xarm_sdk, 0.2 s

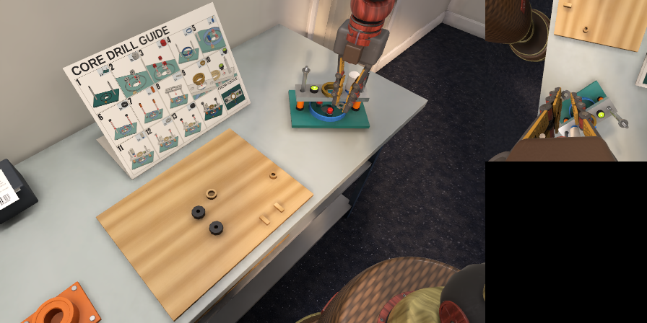R 452 -296 167, 0 0 -100, 97 22 0, 20. Camera 170 294 700, 46 -42 -78, -69 -72 -1
arm.set_servo_cartesian([451.8, -295.7, 167.1, 179.9, -0.2, 102.9])
arm.set_gripper_position(126)

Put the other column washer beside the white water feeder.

arm.set_servo_cartesian([461.4, -348.6, 193.9, 180.0, 0.2, 104.0])
arm.set_gripper_position(67)
